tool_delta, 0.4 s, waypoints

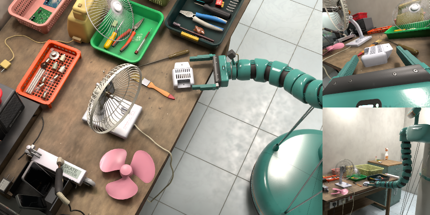R 93 1533 913, -100 3 -5, -5 0 100, 110. Camera 1567, -2 89 45, 100 2 0

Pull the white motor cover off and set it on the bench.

R551499458500485500500
